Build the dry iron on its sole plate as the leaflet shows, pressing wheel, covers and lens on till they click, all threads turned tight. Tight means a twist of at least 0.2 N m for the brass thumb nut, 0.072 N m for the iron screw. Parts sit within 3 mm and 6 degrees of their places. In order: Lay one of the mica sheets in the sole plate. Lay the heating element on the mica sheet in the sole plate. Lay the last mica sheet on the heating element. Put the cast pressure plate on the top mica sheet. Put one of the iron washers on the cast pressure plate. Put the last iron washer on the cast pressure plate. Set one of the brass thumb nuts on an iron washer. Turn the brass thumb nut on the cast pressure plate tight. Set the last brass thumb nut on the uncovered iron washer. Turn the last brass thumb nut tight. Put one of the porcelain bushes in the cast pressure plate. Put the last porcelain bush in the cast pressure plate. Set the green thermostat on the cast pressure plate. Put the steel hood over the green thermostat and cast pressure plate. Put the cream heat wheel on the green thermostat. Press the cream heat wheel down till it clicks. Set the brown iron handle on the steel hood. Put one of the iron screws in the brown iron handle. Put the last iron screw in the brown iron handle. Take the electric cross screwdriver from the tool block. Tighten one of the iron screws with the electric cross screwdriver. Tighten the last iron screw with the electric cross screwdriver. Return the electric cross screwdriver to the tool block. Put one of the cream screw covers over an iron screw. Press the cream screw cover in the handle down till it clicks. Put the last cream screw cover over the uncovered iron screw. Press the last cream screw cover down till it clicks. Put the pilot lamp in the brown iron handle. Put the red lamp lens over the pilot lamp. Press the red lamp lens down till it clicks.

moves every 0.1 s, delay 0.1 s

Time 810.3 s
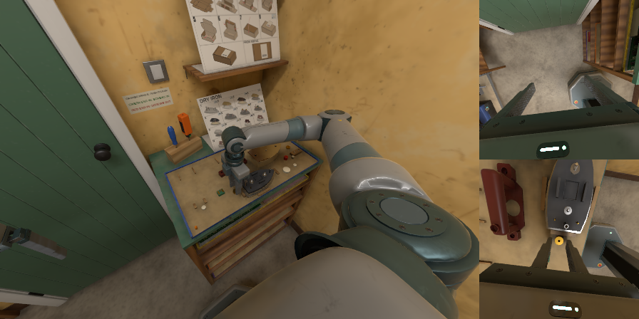C544 R495648352500600500555500416036e578577367 L366624273500600500583500556128e341567193 E466544

R501511500
R501508499
R500504499500500500478
R500501499
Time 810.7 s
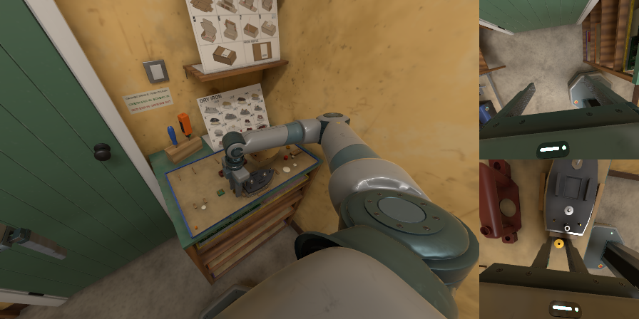C544 R495652352500600500555500416036e579579367 L366624273500600500583500556128e341567193 E466544

hold
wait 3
R500486500
R501473500e501483504
R505457502e505476504
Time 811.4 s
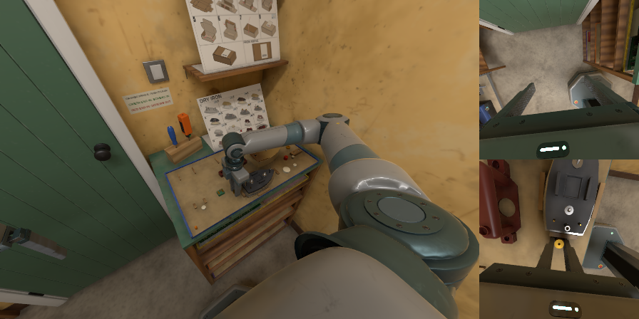C544 R495652352500600500555500416024e578579367 L366624273500600500583500556128e341567193 E466544

R513450505
R528457513
R541471519
R546487522
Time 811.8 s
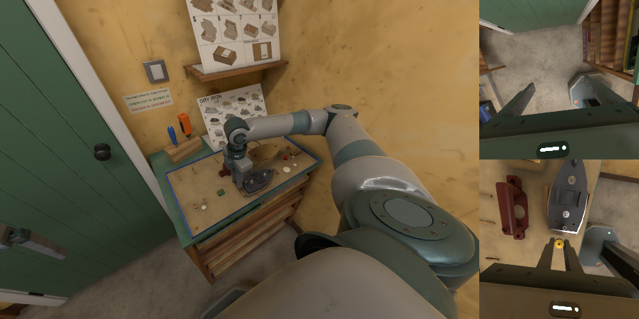C544 R498637354500600501555501416024e582571367 L366624273500600500583500556128e341567193 E466544

R541498520
R528506514500500500500
R515510507
R506509502
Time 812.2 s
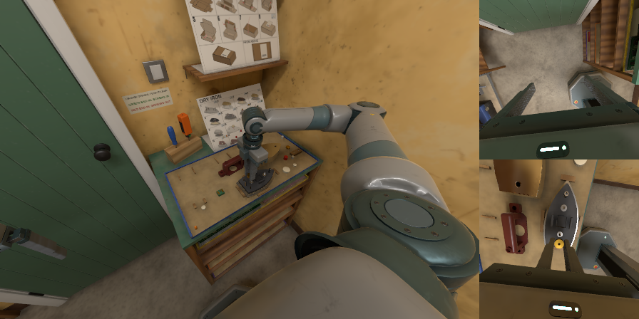C544 R511635361500600500555500416024e596567361 L366624273500600500583500556128e341567193 E466544

hold
hold
hold
R500499499
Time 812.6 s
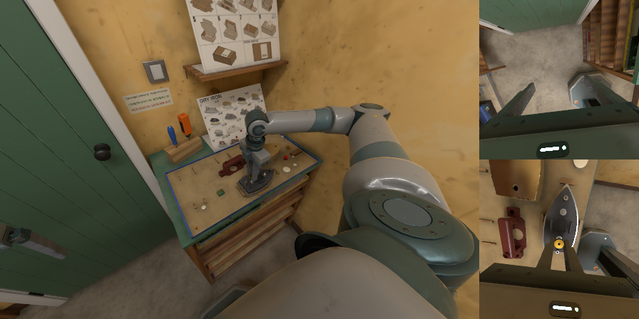C544 R513638362500600500555500416024e598568361 L366624273500600500583500556128e341567193 E466544

hold
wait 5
R501504499
R501508499
R500509499
